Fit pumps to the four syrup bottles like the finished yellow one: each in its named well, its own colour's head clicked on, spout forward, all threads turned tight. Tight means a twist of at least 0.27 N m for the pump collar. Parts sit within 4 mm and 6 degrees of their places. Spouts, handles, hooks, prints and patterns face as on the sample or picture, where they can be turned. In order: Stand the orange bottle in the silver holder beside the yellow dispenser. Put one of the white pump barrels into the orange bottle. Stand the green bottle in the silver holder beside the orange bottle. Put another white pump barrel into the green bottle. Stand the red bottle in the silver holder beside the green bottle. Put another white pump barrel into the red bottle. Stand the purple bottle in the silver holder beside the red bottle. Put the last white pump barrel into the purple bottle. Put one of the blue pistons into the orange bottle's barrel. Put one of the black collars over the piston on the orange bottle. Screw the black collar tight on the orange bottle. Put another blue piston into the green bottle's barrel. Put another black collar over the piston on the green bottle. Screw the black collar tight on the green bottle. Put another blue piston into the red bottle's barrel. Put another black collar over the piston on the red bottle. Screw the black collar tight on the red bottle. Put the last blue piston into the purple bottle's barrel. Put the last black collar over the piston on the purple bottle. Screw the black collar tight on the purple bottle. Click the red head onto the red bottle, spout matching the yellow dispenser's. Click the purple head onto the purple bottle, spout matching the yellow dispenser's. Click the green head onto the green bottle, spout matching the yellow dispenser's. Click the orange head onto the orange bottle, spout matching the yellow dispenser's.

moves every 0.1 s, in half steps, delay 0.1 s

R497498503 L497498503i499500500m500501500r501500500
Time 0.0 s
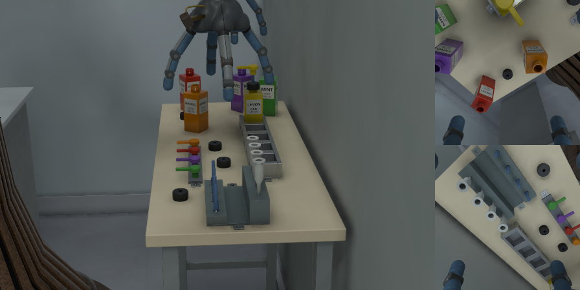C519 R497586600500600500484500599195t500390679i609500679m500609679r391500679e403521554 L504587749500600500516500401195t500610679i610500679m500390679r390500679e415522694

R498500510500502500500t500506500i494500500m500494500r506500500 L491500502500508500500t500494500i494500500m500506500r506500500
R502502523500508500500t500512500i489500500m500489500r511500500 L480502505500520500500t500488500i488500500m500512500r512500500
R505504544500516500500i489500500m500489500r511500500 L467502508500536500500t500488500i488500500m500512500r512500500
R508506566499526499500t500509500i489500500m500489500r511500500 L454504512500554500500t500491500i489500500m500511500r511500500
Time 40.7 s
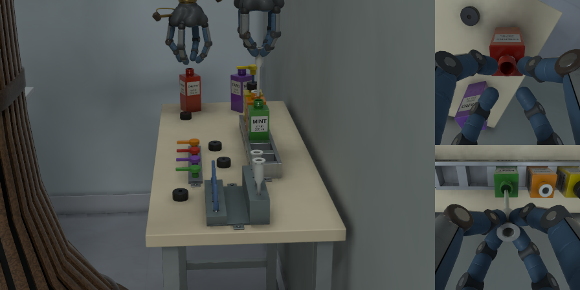C519 R524590696500600500568500573014t500484678i517500679m500518678r484500678e458526615 L473616797500600500406500533041t500530679i530500679m500470679r470500679e370543780

hold
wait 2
L499498496
R499498496 L499496493
hold
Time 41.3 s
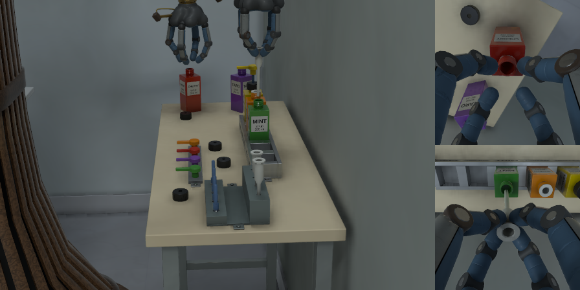C519 R524590696500600500568500573014t500484678i517500679m500518678r484500678e458526615 L473616796501600500406501533041t500530679i530500679m500470679r470500679e369543779

R499498496 L497498497
hold
hold
R496510493503500500500 L497506500500502500500
R495524491506500497500 L497516500
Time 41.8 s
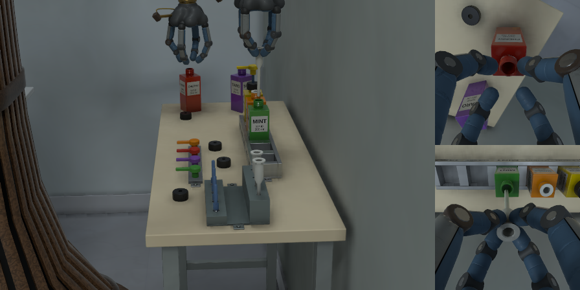C519 R524590696500600500568500573014t500484678i517500679m500518678r484500678e458526614 L473616796501600500406501533041t500530679i530500679m500470679r470500679e370543779

R495542494 L497522500501502501500
R496558498t500508496i485500491r514501492 L496524498
R499566499 L496524498500500500500
R497566497e497504508 L499524499
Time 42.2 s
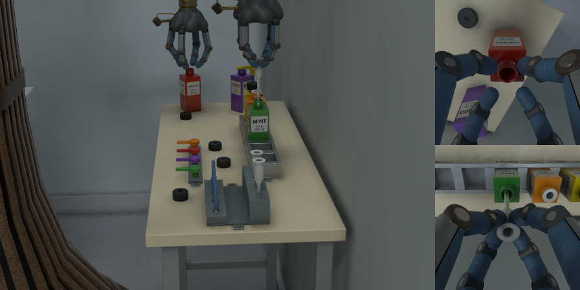C519 R524599695501600502568498573014t500484678i517500679m500518678r484500678e455529614 L473621796500600500406499534041t500530679i530500679m500470679r470500679e370544779

R496558498e498502507 L499520499
R497548497e497502508 L497514497
R497542497e498502510 L497506497
R497538497e498500510
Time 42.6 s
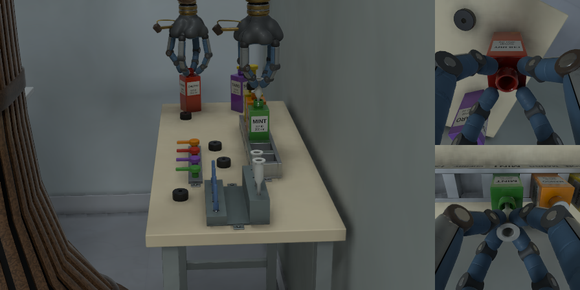C519 R524612695501600502568498573014t500484678i517500678m500517678r484500678e454530616 L473626796500600500406500534041t500530679i530500679m500470679r470500679e371544778

R496532498
R497522497
R497510497
hold
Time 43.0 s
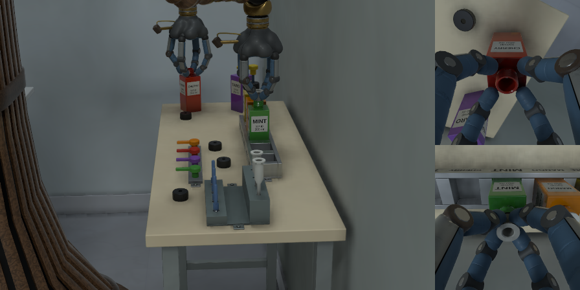C519 R524620695501600502568498573014t500484678i517500678m500517678r484500678e453530618 L473626796500600500406500534041t500530679i530500679m500470679r470500679e371544778

hold
hold
R500498497503500500500t500504498i492500496m500493496r507500496
R502498496t500501500i499500500m500499500r501500500
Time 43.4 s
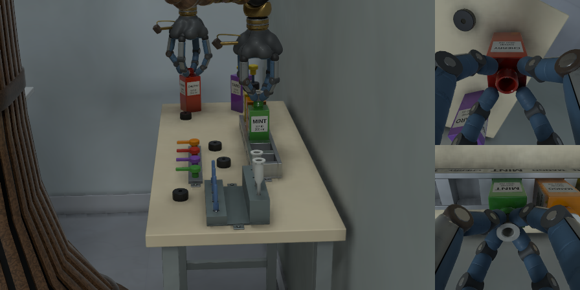C519 R524620695501600502568498573014t500484678i517500678m500517678r484500678e453530618 L473626796500600500406500534041t500530679i530500679m500470679r470500679e371544778

R502500496t500499500i501500500m500501500r499500500
Rt500498500i502500500m500501500r499500500
R499500499t500498499i502500499m500502499r498500499
R497500497t500497499i502500499m500503499r497500499
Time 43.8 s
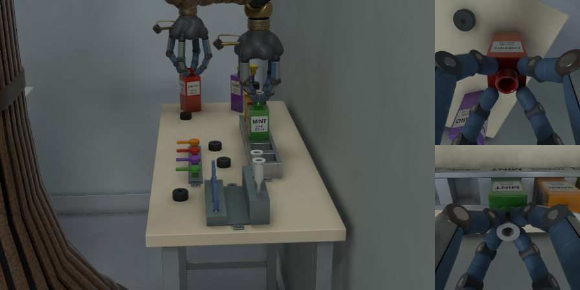C519 R524621695501600503568497573018t500482679i519500679m500520679r482500679e453530618 L473626796500600500406500534041t500530679i530500679m500470679r470500679e371544778

R497500497t500496500i504500500m500504500r496500500
R497502497t500497500i503500500m500502500
R499502499
R497504500
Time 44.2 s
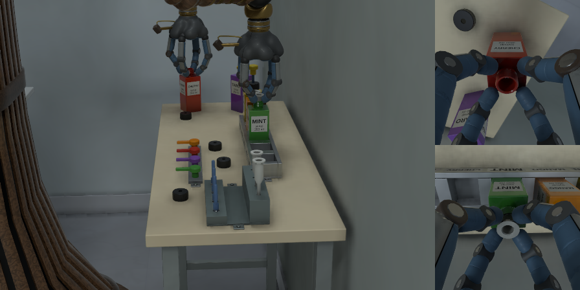C519 R524621695501600503568497573025t500478678i522500678m500523678r478500679e453530618 L473626796500600500406500534041t500530679i530500679m500470679r470500679e371544778

R496506498t500499500
R497508497
R497510497i501500501
R499512496
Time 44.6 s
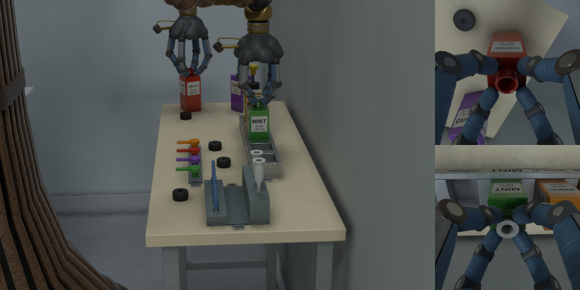C519 R524623695501600503568497573025t500477678i522500678m500522678r478500679e453530618 L473626797500600500406500534041t500530679i530500679m500470679r470500679e371544778

R499512496m500501500
R499506499
R499502499
hold
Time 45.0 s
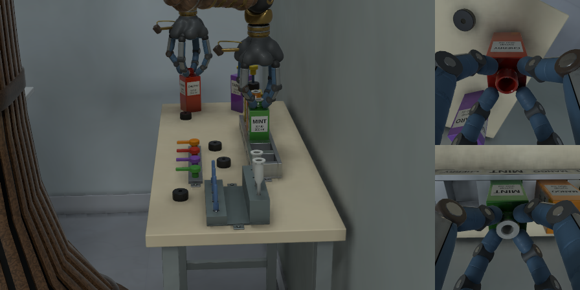C519 R524625695501600503568497573027t500477678i524500679m500523678r478500679e453530619 L473626796500600500406500534041t500530679i530500679m500470679r470500679e371544778

Rt500500501
Ri499501500
Ri498501499
hold
Ri498500499
Rm500499500
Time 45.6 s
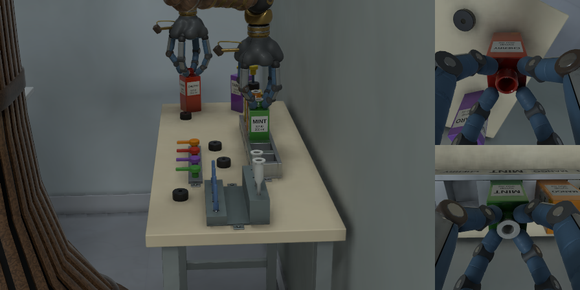C519 R524625695501600503568497573027t500477679i523500679m500523678r478500679e453530619 L473626797500600500406500534041t500530679i530500679m500470679r470500679e371544778

Rt500499499i500500499m500501500r498500500 Lt500498500i499500500m500501500r503500500
Rt500493499i506500499m500507500r492500500 Lt500495500i495500500m500504500r506500500
R497496497t500493500i508500499 Lt500495500
Lt500495500i495500500m500505500r506500499
Ri504500501 Lt500495500i495500500m500505500r506500499
